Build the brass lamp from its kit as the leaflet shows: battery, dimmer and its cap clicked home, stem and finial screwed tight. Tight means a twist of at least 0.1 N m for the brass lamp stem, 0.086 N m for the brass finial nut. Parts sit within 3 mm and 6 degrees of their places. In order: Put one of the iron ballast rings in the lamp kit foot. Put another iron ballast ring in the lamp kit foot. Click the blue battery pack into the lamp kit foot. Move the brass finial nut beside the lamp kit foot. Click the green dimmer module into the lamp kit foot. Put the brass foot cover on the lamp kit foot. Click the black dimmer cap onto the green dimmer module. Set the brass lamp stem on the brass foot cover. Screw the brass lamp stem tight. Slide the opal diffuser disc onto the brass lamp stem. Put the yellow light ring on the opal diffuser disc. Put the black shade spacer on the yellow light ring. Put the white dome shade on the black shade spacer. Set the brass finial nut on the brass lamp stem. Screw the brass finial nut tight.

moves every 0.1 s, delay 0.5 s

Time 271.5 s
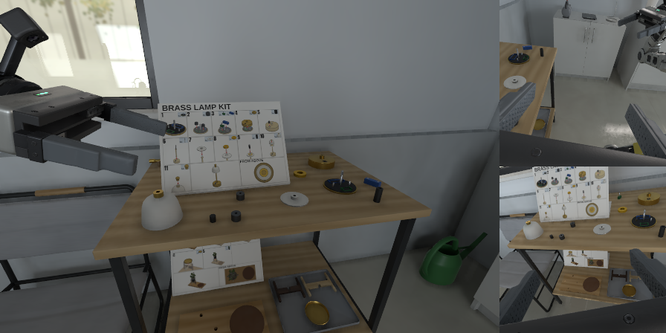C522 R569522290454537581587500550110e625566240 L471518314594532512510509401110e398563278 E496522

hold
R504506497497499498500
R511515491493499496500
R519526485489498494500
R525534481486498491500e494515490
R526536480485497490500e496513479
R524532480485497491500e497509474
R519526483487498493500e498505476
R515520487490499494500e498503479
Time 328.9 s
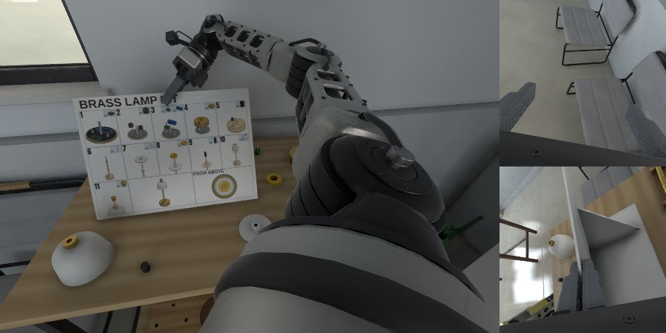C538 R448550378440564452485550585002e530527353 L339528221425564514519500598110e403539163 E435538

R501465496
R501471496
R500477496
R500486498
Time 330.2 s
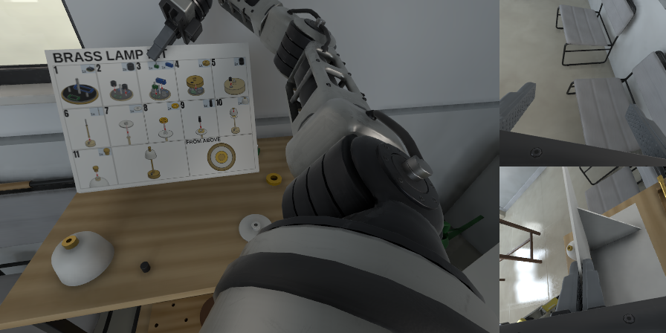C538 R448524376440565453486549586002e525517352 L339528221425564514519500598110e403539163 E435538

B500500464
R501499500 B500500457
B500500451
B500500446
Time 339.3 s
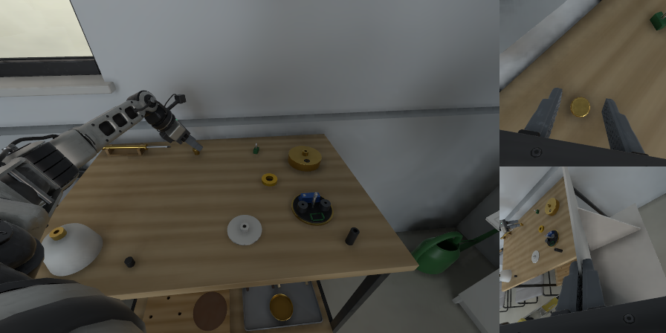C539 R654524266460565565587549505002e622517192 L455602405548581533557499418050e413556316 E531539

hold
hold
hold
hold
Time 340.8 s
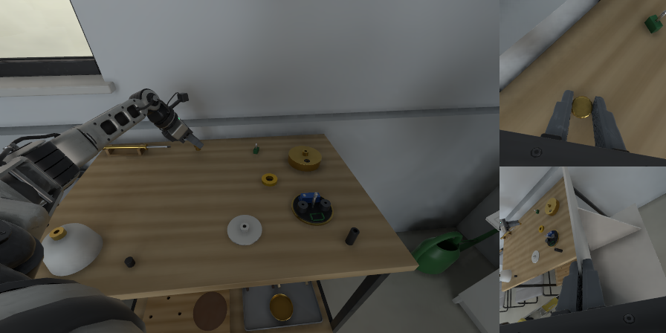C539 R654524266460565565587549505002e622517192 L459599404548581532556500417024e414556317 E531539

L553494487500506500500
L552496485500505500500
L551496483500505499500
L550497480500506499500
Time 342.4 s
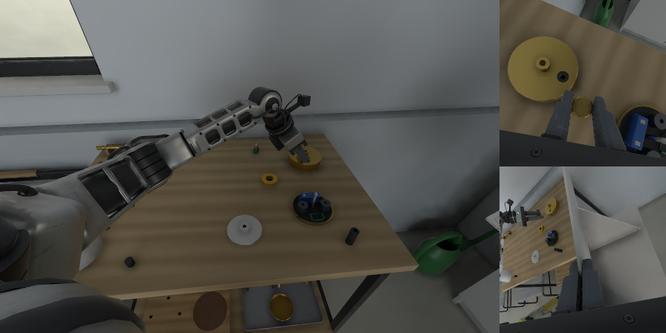C539 R654524266460565565587549505002e622517192 L543591372557581515526500404024e452563327 E531539

L532510468500505500500
L526513474500504499500
L519515481500503499500
L511517489500502500500
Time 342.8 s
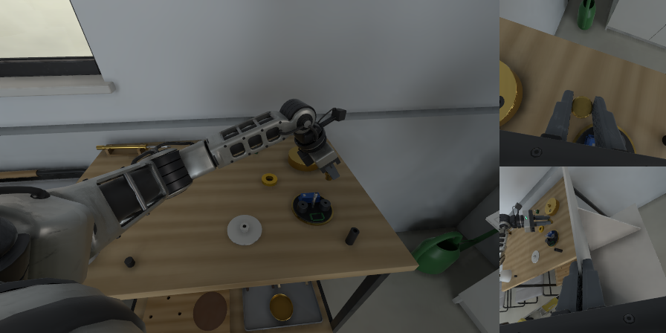C539 R654524266460565565587549505002e622517192 L560594356558581511518500402024e463566325 E531539

L504515495
L501512498
L500507499
hold
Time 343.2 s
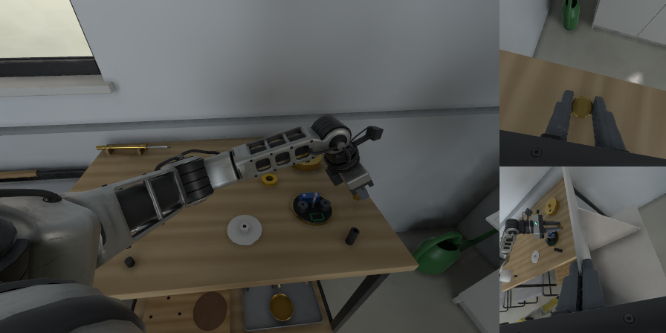C539 R654524266460565565587549505002e622517192 L575599341558581506511500401024e474569321 E531539

hold
L499502500500500500510
hold
hold
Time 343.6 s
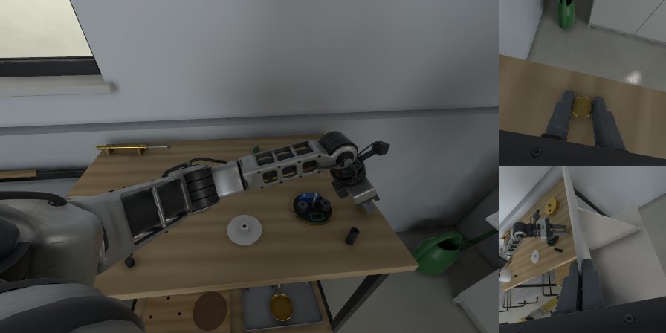C539 R654524266460565565587549505002e622517192 L577605339558581506509500400024e475570320 E531539

L500499501
L500497501
L500488500
L498479502500499500500
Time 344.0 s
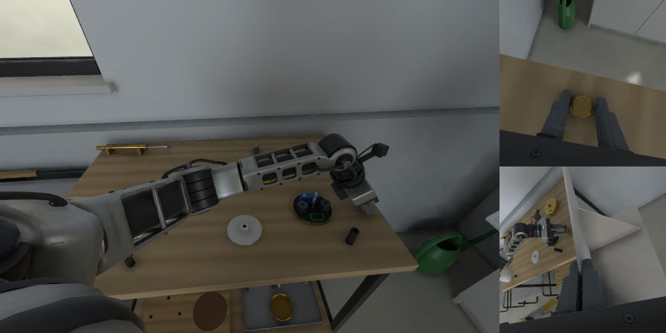C539 R654524266460565565587549505002e622517192 L577606339559581506509500400034e475571320 E531539

L491474510500494499500
L482476519500489499506
L473481529500485498500
L467484535500483498500e475500505
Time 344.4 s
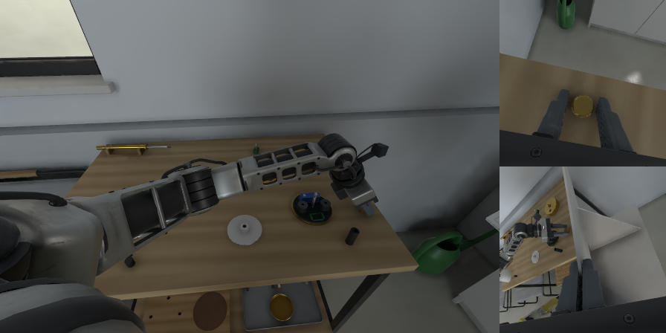C539 R654524266460565565587549505002e622517192 L577605339558581506509500400034e475571320 E531539

L463489538500482498500
L462492539501482498500
L462494539502482498500
L462494539502483498500
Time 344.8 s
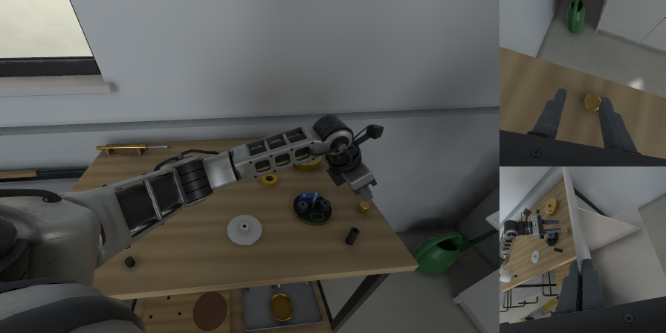C539 R654524266460565565587549506002e622517192 L571595345559580512520500402040e472568322 E531539

L462496539501483498500
L461497539501482498500
L461498539502482498500
L461499539502482499500
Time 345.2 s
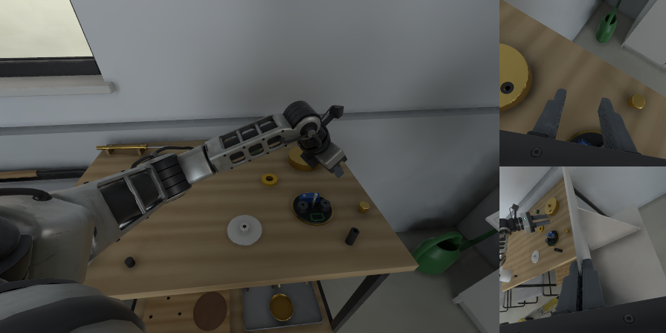C539 R654524266460565565587549505002e622517192 L556590361556578528545500411040e460567324 E531539

L461501538502482499500
L461502538502482499500
L461504537502483499500
L463504535502484499500
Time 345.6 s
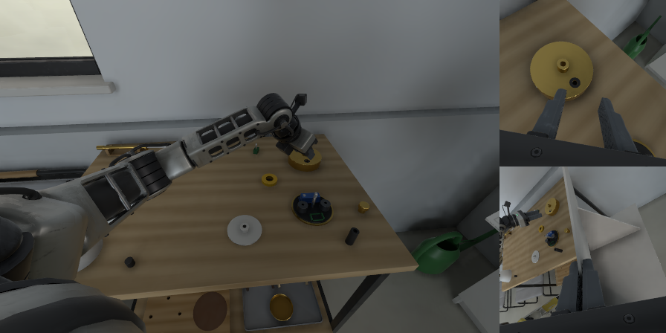C539 R654524266460565565587549505002e622517192 L537588380548575545569500428040e448566325 E531539

L468506530502486499500
L474508525502488499500
L481511518502490500500
L487512512501492500500
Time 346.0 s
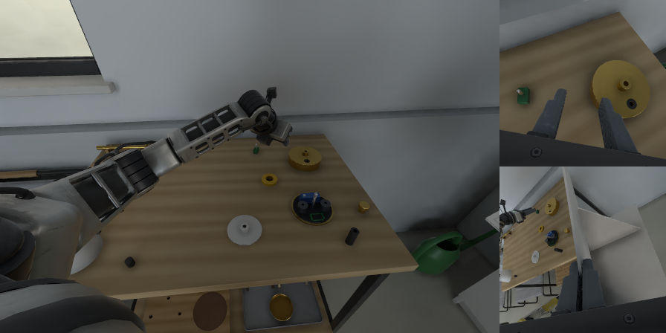C539 R654524266460565565587549505002e622517192 L523589394537574557584500445040e444566325 E531539

L494508505
L498503502
L499500500
hold
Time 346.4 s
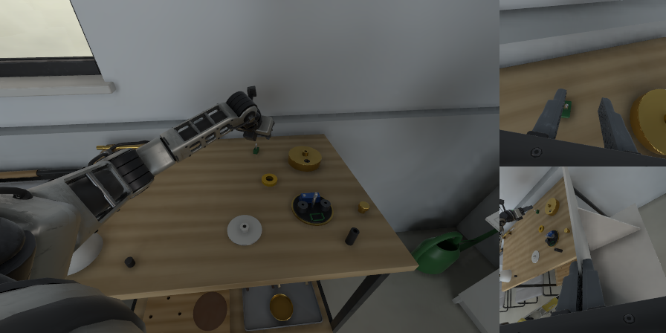C539 R654524266460565565587549505002e622517192 L509593407525571565593500464040e442566324 E531539

L500501500
L500508500501499500500
L500516499
L499521499
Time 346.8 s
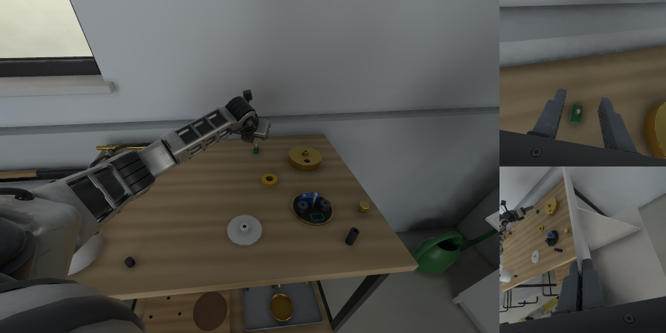C539 R654524266460565565587549505002e622517192 L508595408523571566595500467040e442566324 E531539

L499520499500499500500
L500517500
L500513500
L500507500
hold
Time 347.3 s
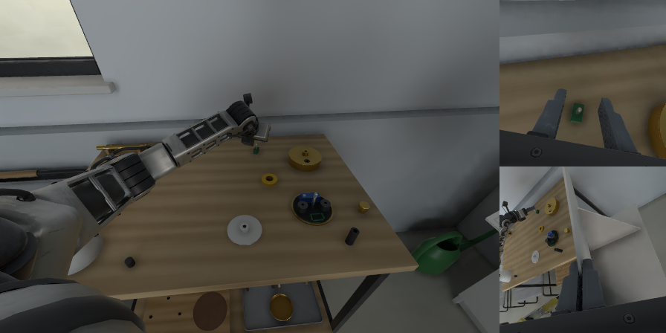C539 R654524266460565565587549505002e622517192 L508598408522571567595500468040e442568323 E531539

hold
L500500500500500500467
hold
hold
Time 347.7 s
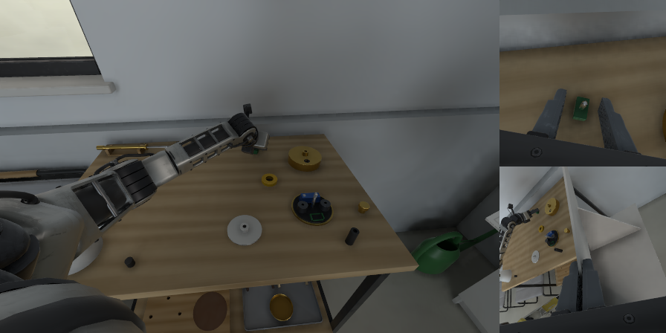C539 R654524266460565565587549505002e622517192 L507606408522571567595500469040e443570322 E531539

hold
hold
hold
L500498499
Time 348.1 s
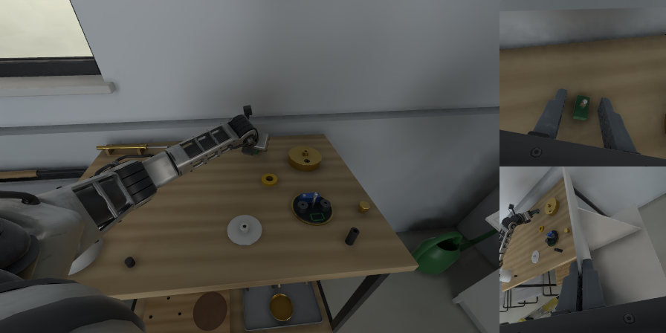C539 R654524266460565565587549505002e622517192 L508606408522571567595500469026e443570322 E531539

L501490498500502500500
L503481495500505500500
L508476486500509500500
L513477475500513500500
L518480466500516500500
L521482461500518500500
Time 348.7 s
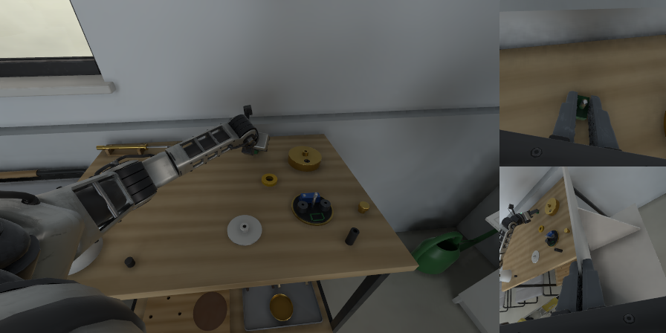C539 R654524266460565565587549505002e622517191 L508606408522571567595500469015e443570322 E531539

L523485457500519500500
L524487455499519500500
L524489455499519500500
L523490455500519500500
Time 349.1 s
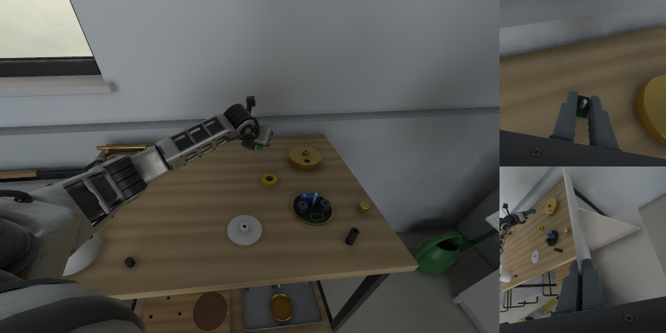C539 R654524266460565565587549506002e622517192 L512596400532570564589501455015e438568322 E531539

L522492456500519500500
L521493458499518500500
L520494462499516500500
L516495468500513500500
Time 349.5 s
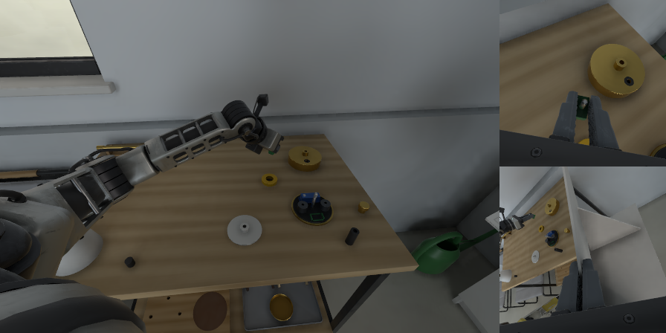C539 R654524266460565565587549505002e622517192 L523589380549571551572500430015e432567321 E531539

L509497481500508500500
hold
hold
hold
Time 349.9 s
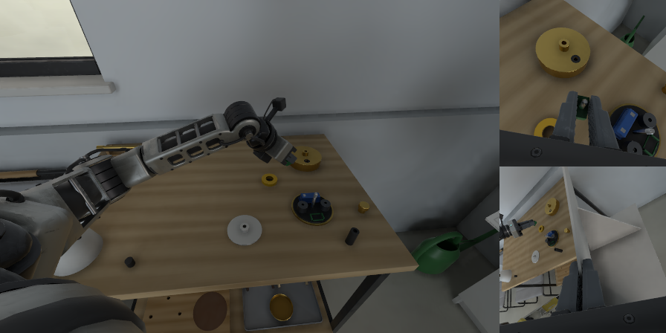C539 R654524266460565565587549505002e622517192 L532586362560571537551500414015e432567321 E531539

hold
hold
L507499484500506500500
L515498467500513500500
